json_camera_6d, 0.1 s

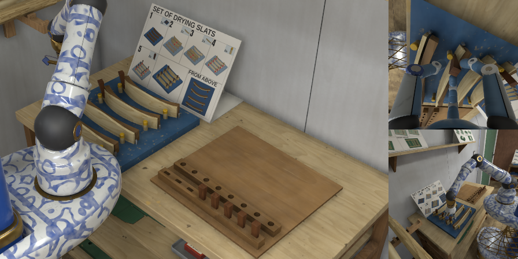R -392 -122 2021, 9 74 67, 79 -46 41, 33, tips 0 -24 146, 22 11 146, -21 12 147. Base. Camera 1240, 2 -80 -60
{"arm": {"position": [-0.392, -0.122, 2.021], "rotation": [-0.611, -0.492, 0.620, 0.787, -0.463, 0.408], "gripper": 0.033, "thumb": [0.000, -0.024, 0.146], "index": [0.022, 0.011, 0.146], "middle": [-0.021, 0.012, 0.147]}, "base": [0.000, 0.000, 0.000]}

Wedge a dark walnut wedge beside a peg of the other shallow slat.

{"arm": {"position": [-0.390, -0.132, 2.011], "rotation": [-0.610, -0.492, 0.620, 0.787, -0.463, 0.407], "gripper": 0.035, "thumb": [0.000, -0.025, 0.147], "index": [0.022, 0.012, 0.147], "middle": [-0.022, 0.013, 0.146]}, "base": [0.000, 0.000, 0.000]}
